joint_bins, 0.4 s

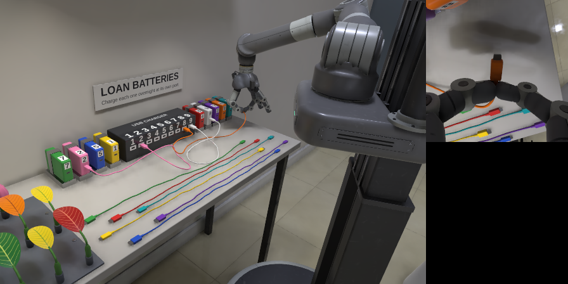R joints 102 81 66 95 121 -82 -24, 340 -491 87, -7 1 -100, -80 -60 5, 0, tips 0 -13 158, 30 107 170, 0 7 161, -30 110 168. Torso joints 868. Base. Camera 223 848 608, 16 -88 -46, -97 -22 8

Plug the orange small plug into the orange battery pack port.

120 146 135 116 114 118 62 0 128 129 126 128 127 128 128 126 126 128 125 131 127 128 128 128
